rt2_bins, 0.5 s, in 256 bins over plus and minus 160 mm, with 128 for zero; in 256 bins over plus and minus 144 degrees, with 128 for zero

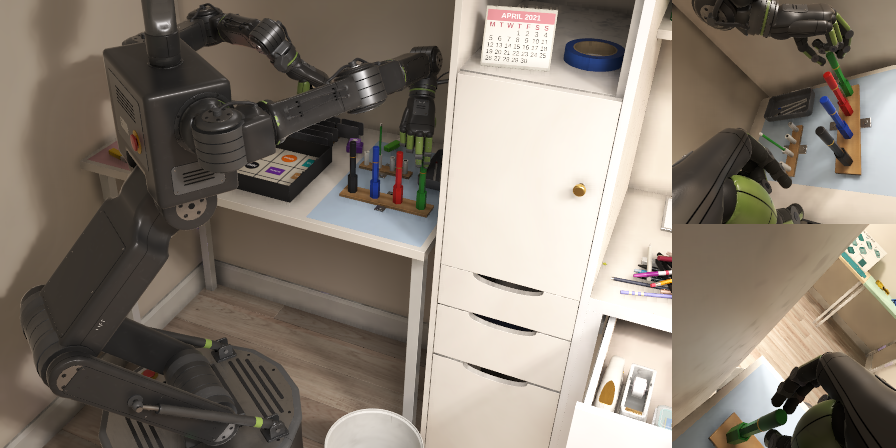R 558 -130 141, -1 0 -100, -63 -77 1, 22, tips 15 28 124, 23 65 126, 6 66 125, -10 40 66, -21 39 59. L 403 102 193, 0 -1 -100, -94 34 0, 8, tips 15 -30 125, 16 -63 126, 6 -43 74, -10 -40 66, -22 -39 59. Base. Camera -402 -1419 1006, 41 73 -55, 87 -49 0

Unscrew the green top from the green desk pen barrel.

0 129 127 128 128 128 128 196 128 128 128 128 128 128 128 128 128 128 128 128 128 128 128 128 128 128 128 128 128 234 128 128 128 128 128 128 128 128 128 128 128 128 128 128 128 128 128 128
